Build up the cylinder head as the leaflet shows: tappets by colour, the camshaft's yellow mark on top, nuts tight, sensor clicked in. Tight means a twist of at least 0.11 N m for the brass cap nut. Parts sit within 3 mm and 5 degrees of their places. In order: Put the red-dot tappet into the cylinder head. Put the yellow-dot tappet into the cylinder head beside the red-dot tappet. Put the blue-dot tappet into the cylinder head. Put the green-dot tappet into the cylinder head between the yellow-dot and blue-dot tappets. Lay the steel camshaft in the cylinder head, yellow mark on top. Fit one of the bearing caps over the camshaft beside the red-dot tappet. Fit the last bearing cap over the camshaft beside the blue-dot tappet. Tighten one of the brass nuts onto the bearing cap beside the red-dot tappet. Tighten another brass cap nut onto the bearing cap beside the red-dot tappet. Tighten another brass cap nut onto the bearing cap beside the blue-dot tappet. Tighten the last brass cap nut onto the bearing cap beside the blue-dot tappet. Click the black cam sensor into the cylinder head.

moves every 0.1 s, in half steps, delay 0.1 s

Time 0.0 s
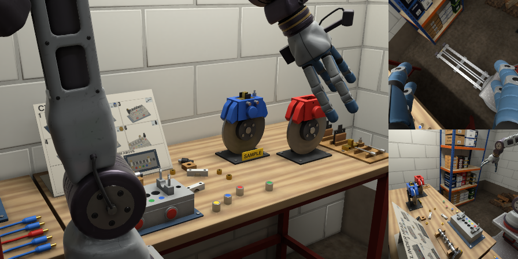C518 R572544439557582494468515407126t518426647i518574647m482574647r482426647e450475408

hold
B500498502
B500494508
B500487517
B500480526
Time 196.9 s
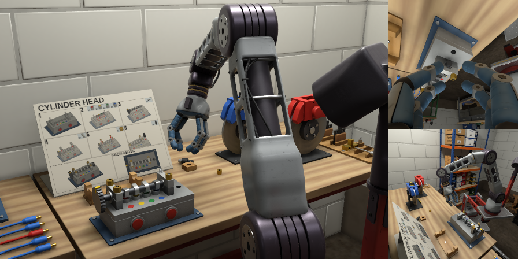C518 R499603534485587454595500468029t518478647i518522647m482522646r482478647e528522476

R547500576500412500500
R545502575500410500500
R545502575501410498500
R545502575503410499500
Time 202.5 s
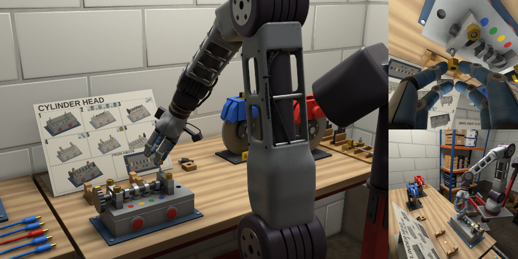C518 R475606521455587518463500407014t518486647i518516646m482511645r482491644e534504433

Ri500496499m500501500
R500502500i500495498r500500501
R502512501t500504499i500494498m500499500r500501500
R504520500
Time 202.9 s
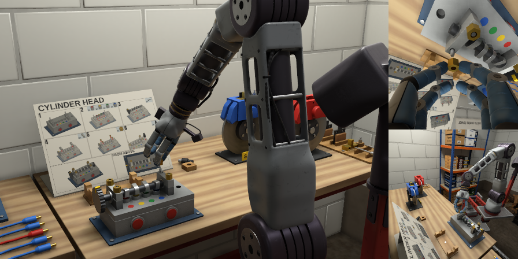C518 R475607521455587518463500407014t518486647i518516646m482512645r482489645e534504434

R504522500
R502518501t500505498i500492498m500497499r500503499
R499516502t500511496i500485494m500490496r500510496
R500514500t500516492i500477489m500483491r500517491
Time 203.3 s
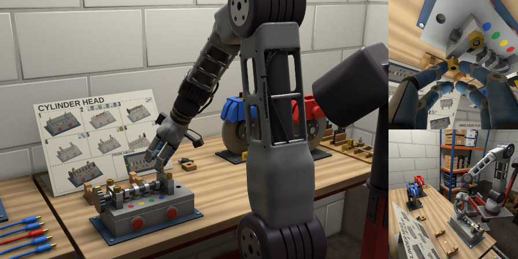C518 R475611522455587518463500407013t518486647i518515646m482508644r482493644e533504436

Rt500517492i500477489m500485492r500515492
R501504498t501517492i500476489m500485493r500515493
Rt501521490i500471486m500481490r500519490
Rt501524488i500467482m500477486r500523486
Rt500528484i500462477m500472481r500528481
R503500499500518500500t500532481i500458472m500467477r500532477
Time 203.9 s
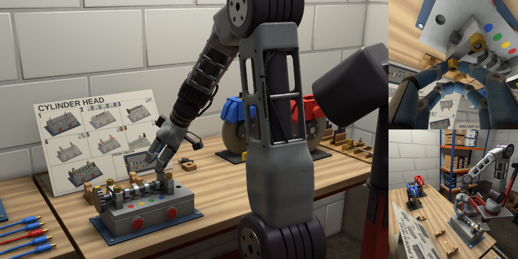C518 R475612522454587518463500407011t518487647i518514646m482506643r482496643e533504436

R503500502500546500500t500534478i500455467m500464473r500535472
R503500502500560500500
R503500502500558500500
R503500502500552500500t501533479r500535473
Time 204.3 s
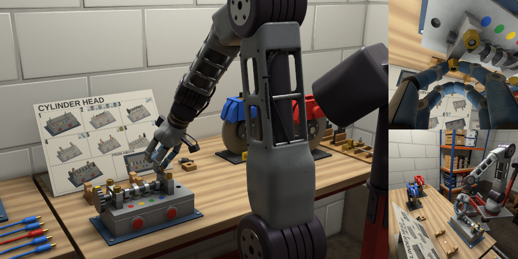C518 R476612523462587531438500422010t518488646i518514646m482505643r482496643e533504432

R504500500500548500500
R504500500499548502500
R503500499499548502500
R503500499497548501500
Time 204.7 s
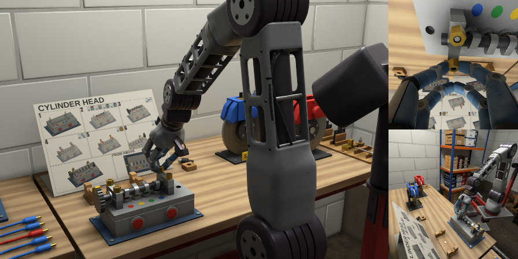C518 R477612523474587542415500447010t518488646i518514646m482505643r482496643e532503430

R503500499498548499500
R503500499498548499500
R503500499500548500500
R504500500499552502500
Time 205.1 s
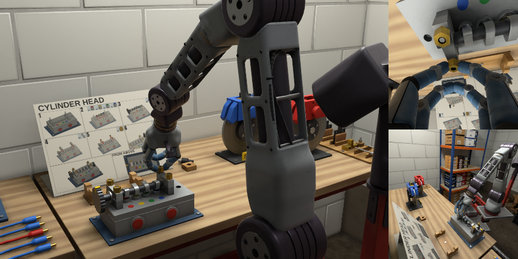C518 R478612524490587547402500478010t518488646i518514646m482505643r482496643e530504430

R505502498497566501500
R505502498498582499500
R506502497498594499500
R507502495500608500500
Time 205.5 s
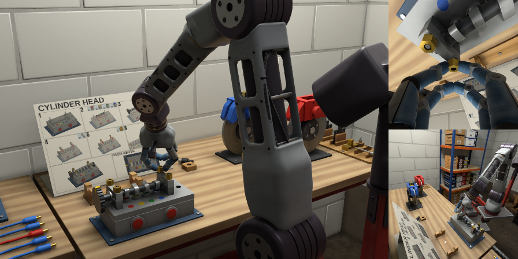C518 R480612524513587547403500526010t518488646i518514646m482505643r482496643e523506436

R507502495498622499500
R507502492498626499500
R505502491498628499500
R505502491498628499500
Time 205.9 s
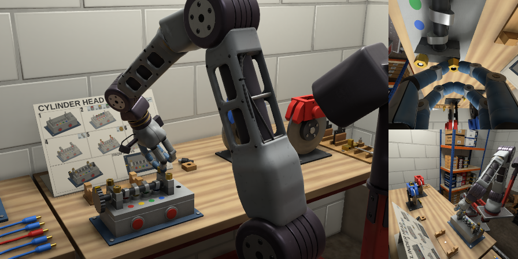C518 R482612522542588523454499589010t519488646i518514646m482505643r482496643e511512448

R503502490498628499500
R500502491498626499500
R499502490498626499500
R498502492498626499500
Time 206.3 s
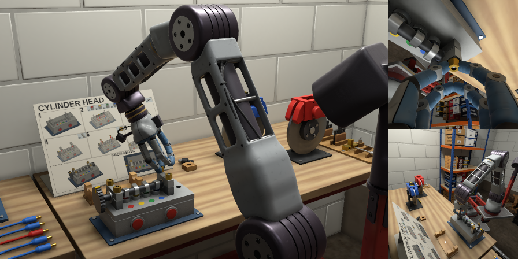C518 R482612519544588482539500592010t519488646i518514646m482505643r482496643e507519462

R497502494498628499500
R496502495497628501500
R496502495499628502500
R495502497500628500500
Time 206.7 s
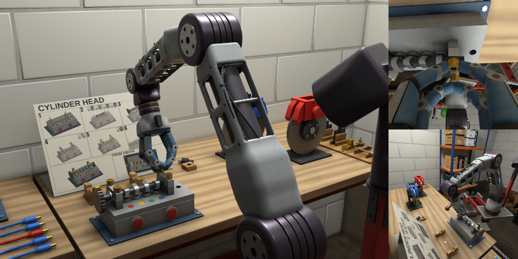C518 R480612517514588454596500529010t519488646i518514646m482505643r482496643e514520468

R494502499498628499500
R495502502497628501500
R496502503499628502500
R497500505500628500500
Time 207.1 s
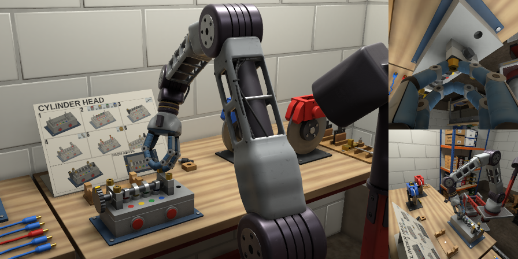C518 R477612517473588460584500445010t519488646i518514645m482505643r482496643e525514461

R498500503500620500500t500521489i501470484m500477486r500523486
R500502504500602500500t500504498i500494498m500495498r500505498
R503500504499576502500t500499500i500500501m500500501r500500501
R502502501500540500500i500501500m500500499r500500499
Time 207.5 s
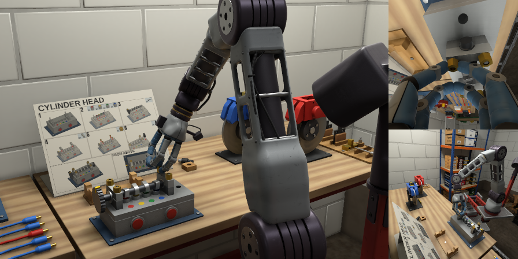C518 R475612519453588489522500403012t519486646i518514646m482506644r482495644e531508448

R502502501500514500500i500501500m500500499r500500499
R500502500t500501499m500500499r500500499
Rt500498499i500504500m500503500r500497500
Rt500493500i500508500m500510502r500489502
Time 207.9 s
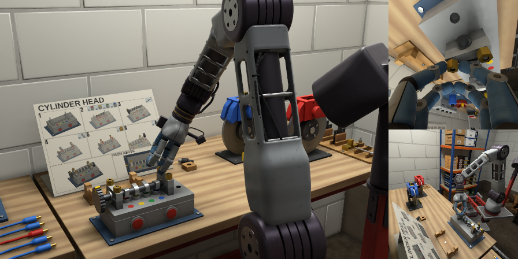C518 R475612520452587495511500401016t519484647i518516646m482508643r482493643e531507446

Rt500493499i500507500m500511502r500488502
R500498500500498500500t500496500i500504500m500510502r500489502
R501498498500476500500i500501500
R502500497500448500500m500504501r500496501
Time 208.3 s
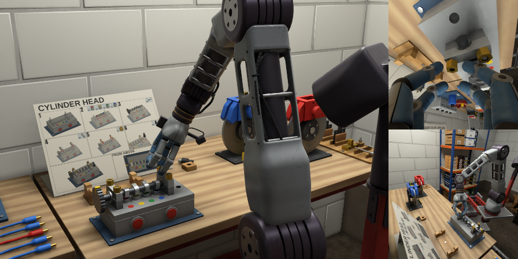C518 R475612519452587494513500401029t519477646i518522646m482519645r482481646e531508447

R502502497501416498500t500501500
R504500493500392500500
R506502494500378500500
R507502495500374500500
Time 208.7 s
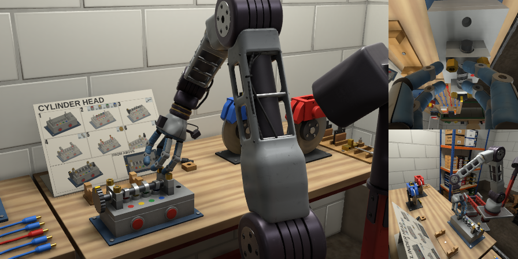C518 R477612518465588467568500427029t519478646i518522646m482522646r482478646e525514460

R508502498500374500500
R508500498500376500500
R509500500500376500500
R508500502501376498500
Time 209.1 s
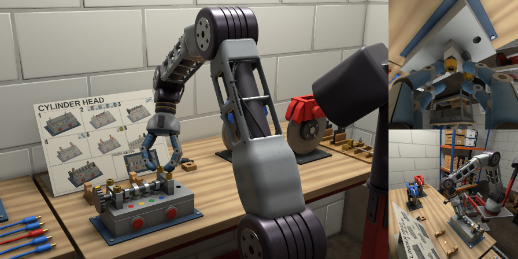C518 R480612517502588452600500505029t519478646i518522646m482522646r482478646e515520468

R507500504501376498500
R506500506500376500500
R505500507500374500500
R502500508500374500500
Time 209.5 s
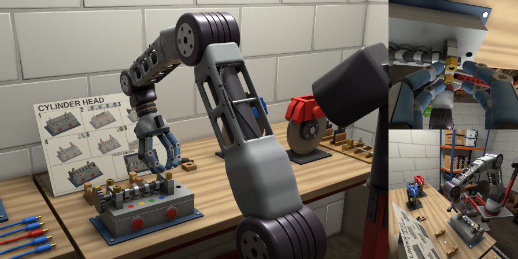C518 R482612518538587470561500579028t519478646i518522646m482522646r482478646e507520463

R501498507502376501500
R500500509502376501500
R498498508502376501500
R495500509501376498500
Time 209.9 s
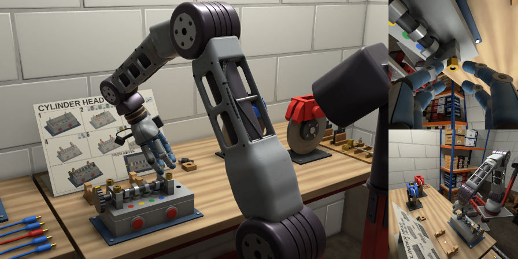C518 R482612522547588511478500598028t519478646i518522646m482522646r482478646e510513450

R494498506502376501500
R493500505502376501500
R494498503502384501500
R492500502500392500500
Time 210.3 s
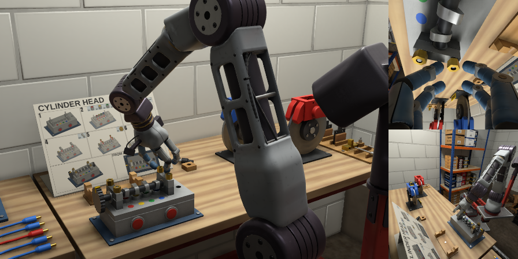C518 R480612524523587543412500547028t519478646i518522646m482522646r482478646e522506436

R493498501502406501500
R494498499502426501500
R496500500502442501500
R496500500500450500500
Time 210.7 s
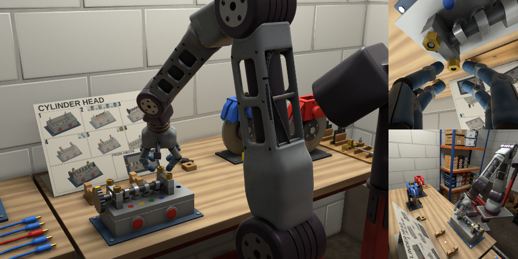C518 R478612524494587548401500488028t519478646i518522646m482522646r482478646e530504431

R496500500500450500500
R497500498501452498500
R498500499501452498500
R498500499501452498500
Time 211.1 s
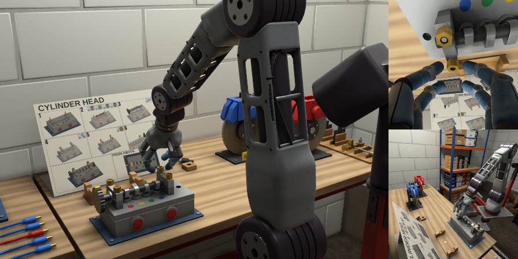C518 R477612524479587544410500456028t519478646i518522646m482522646r482478646e532503430

R498500499501458498500
R498500499502474501500
R498500499
R500500500500498500500
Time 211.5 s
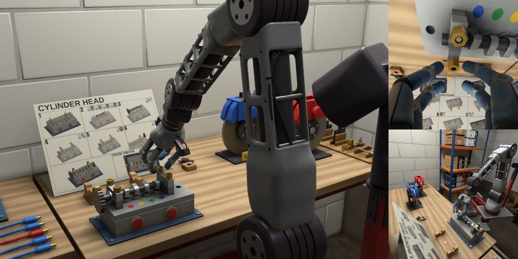C518 R476612523468587537423500436028t519478646i518522646m482522646r482478646e533503431

hold
hold
Rt500499500
R498502499t500503500i500497500m500497500r500503500
R496502500t500504500i500496500m500496500r500504500
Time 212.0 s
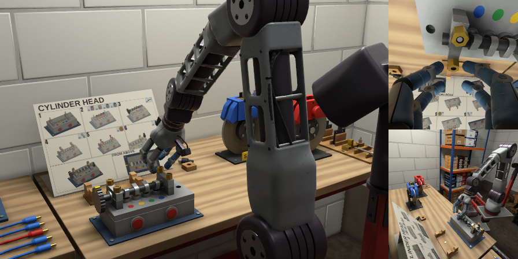C518 R476612523469587537424500435029t519478646i518522646m482522646r482478646e533503431

Ri500496500m500496500r500504500
Rt500504500i500496500m500496500r500504500
Rt500504500i500496500m500496500r500504500
Rt500504500i500496500m500496500r500504500
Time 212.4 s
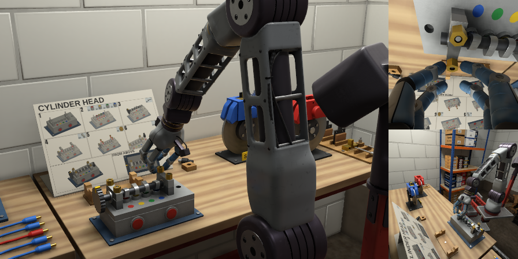C518 R476612523469587537424500435019t519483646i518518646m482517646r482483646e532503431

Rt500499500i500496500m500496500r500504500
Ri500496500m500496500r500504500
Ri500501500m500496500r500504500
Ri500501500m500496500r500504500
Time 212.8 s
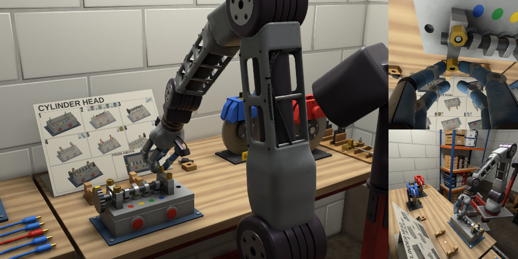C518 R476612523469587537424500435016t519483646i518514647m482512646r482488646e532503431

Rm500496500r500504500
R500500500500502500500m500496500r500504500
R502500501500518500500m500496500r500504500
R502500501500534500500i500499500m500499500r500501500
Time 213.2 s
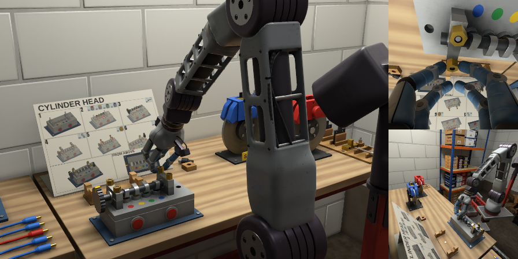C518 R476612523469587538423500437017t519483646i518516647m482508646r482492646e532503431

R502500501499544502500t500513495i500480492m500482491r500518491
R502502501499546502500t500526488i500463479m500466477r500534477
R502502501497548501500t500533480i500455467m500458464r500542464
R503500502498550499500m500459465r500541465
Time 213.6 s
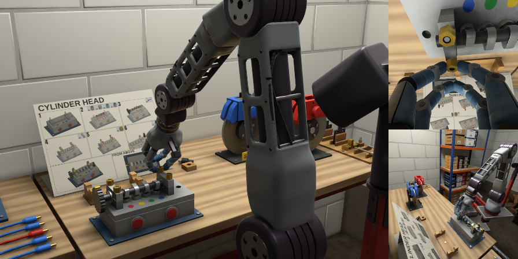C518 R477612524482587545407500463011t518485646i518512646m482505645r482495645e531504430

R503500502500552500500t500533480i500457468m500459466r500541466
R504500500500554500500
R505500498499570502500
R507500499497586501500
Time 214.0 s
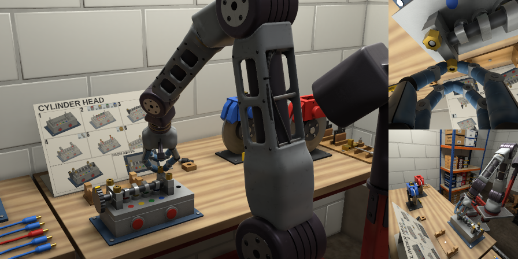C518 R478612525500587549400500499010t518486645i518512646m482504645r482496645e526504433

R507500499498602499500
R508500498498614499500
R507500495500622500500
R507500492500626500500
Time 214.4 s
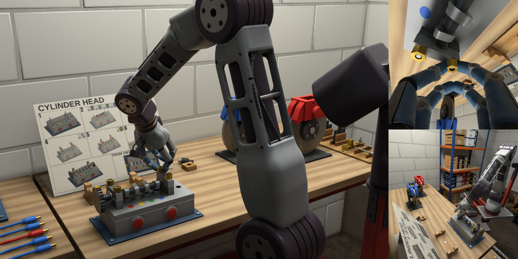C518 R481612524532587537424500566010t518486645i518512646m482504645r482496645e515509443

R505502491498626499500
R503502490498626499500
R501502489500624500500
R500502488500624500500
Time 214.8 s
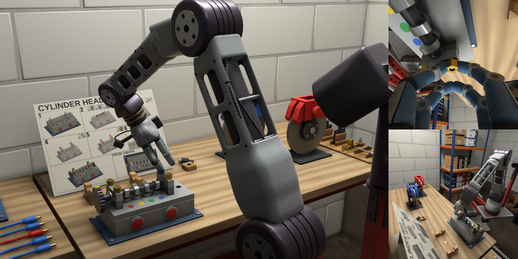C518 R482612521549587499502500600010t518486645i518512646m482504645r482496645e507517457

R499502490499624502500
R496502491499626502500
R493500492499626502500
R492500493497626501500
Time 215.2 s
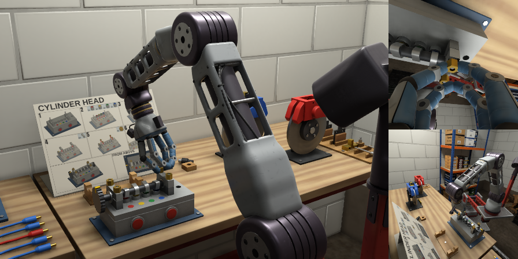C518 R481612518531588463578499563010t518486645i518512646m482504645r482496645e510521467

R490500497497624501500
R489500499500624500500
R491500500500624500500
R492500502499626502500
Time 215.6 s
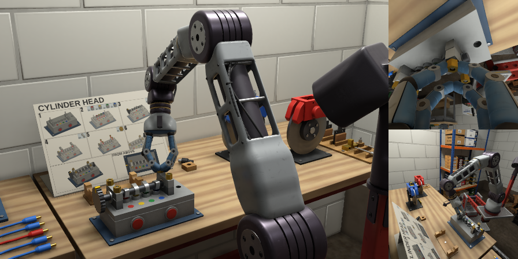C518 R478613517492588453598500482010t518486645i518512646m482504645r482496645e520518466

R491500504499626502500
R492500507500624500500
R494500506500614500500t500518491i500472485m500474484r500526484
R496500507500598500500t500502499i500497499m500497499r500503499
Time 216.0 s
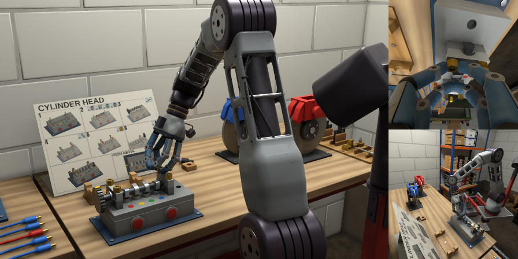C518 R475613518458588476549500413010t518486645i518512646m482505645r482495645e529510453

R499500506500570500500t500499500i500500501m500501500r500499500
R500500504500534500500i500501500
Rt500500499m500500499r500500499
Rt500500499i500500499
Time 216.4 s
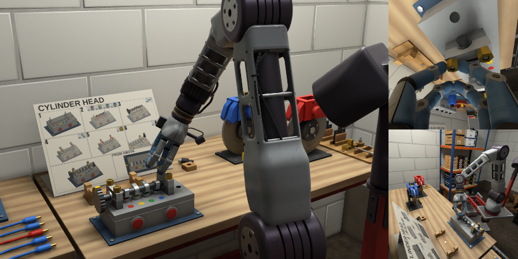C518 R475612520452587495511500401015t519484646i518515647m482507646r482493646e531507447

Rt500496500i500503500m500503500r500497500
Rt500491501i500507500m500511501r500489501
Ri500508500m500513501r500487501
Rt500496501i500508500m500511501r500489501
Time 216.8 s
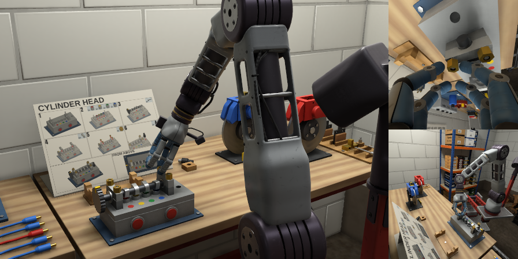C518 R475612520452588494511500401028t519476646i518520646m482516646r482484646e531507447

R498502499t500500501i500504500
Rt500502500i500500501
Rt500502500i500498500
Ri500498500r500499500
Rt500501500
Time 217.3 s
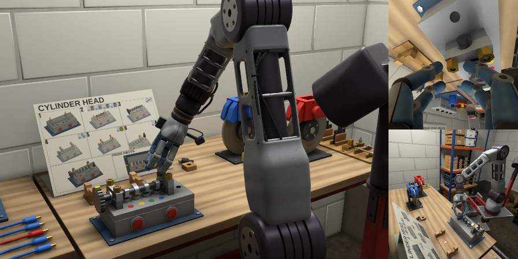C518 R475613520452588494511500401029t519478647i518523647m482521647r482478647e531507447

R500500500500498500500
R501500498500474500500
R502500497500444500500
R503500495500412500500
R507500492503390499500
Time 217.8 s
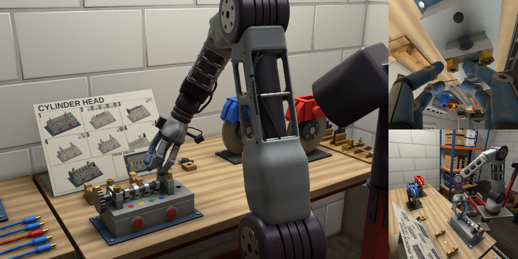C518 R474613519454587483535500406029t519478646i518523647m482521647r482478647e528510454

R514500496503376499500
R516502500501372498500
R508502498499374497500
R508502498501374498500
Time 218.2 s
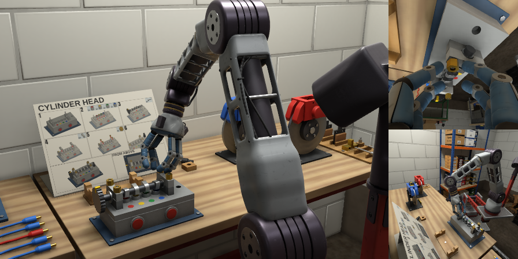C518 R478613517482588455593500464028t519478646i518522646m482521647r482478647e520518466

R509500500500374500500
R510498503500374500500
R509498505500374500500
R506498506501376498500
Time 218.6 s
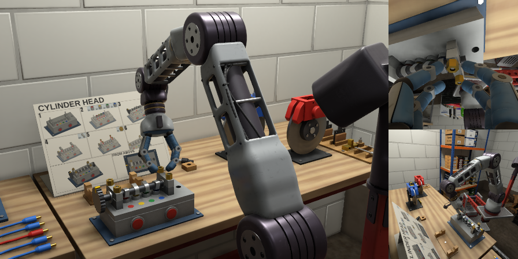C518 R481612517523588458588500548028t519478646i518522646m482521647r482478647e510521467

R505500507501376498500
R502500508501376498500
R501500510500374500500
R498500508500374500500
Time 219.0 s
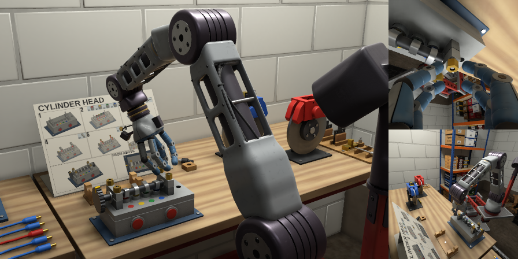C518 R482612520548587491520500598028t519478646i518522646m482521647r482478647e507517457

R498498508502376501500
R496498507502376501500
R493498508502376501500
R493500505500376500500
